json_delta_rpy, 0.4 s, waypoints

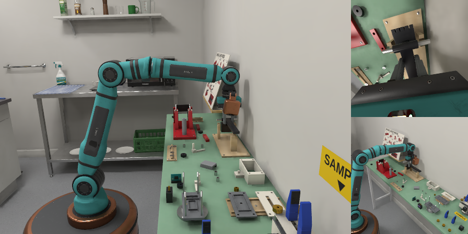R 783 106 110, 0 0 -100, 98 18 0, 28. Camera 761 -1204 490, -17 95 -26, 98 17 -3

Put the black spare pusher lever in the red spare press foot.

{"arm": {"position": {"x": -18.2, "y": 5.3, "z": 105.5}, "rotation": {"roll": 0.2, "pitch": -0.1, "yaw": 0.0}, "grip": 0.01}}
